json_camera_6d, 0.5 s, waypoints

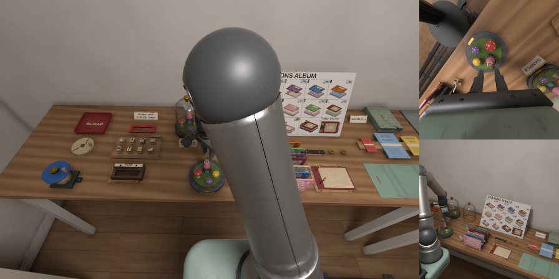R -6 53 744, 0 62 78, -73 -53 42, 25. Base. Head 0 52. Camera 767, 0 -62 -78
{"arm": {"position": [-0.006, 0.053, 0.744], "rotation": [-0.682, 0.573, -0.454, -0.731, -0.534, 0.424], "gripper": 0.025}, "base": [0.000, 0.000, 0.000], "head": [0.000, 0.900]}

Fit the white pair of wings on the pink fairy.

{"arm": {"position": [0.089, 0.075, 0.752], "rotation": [-0.183, 0.771, -0.609, -0.983, -0.145, 0.112], "gripper": 0.065}, "base": [0.000, 0.000, 0.000], "head": [-0.002, 0.900]}
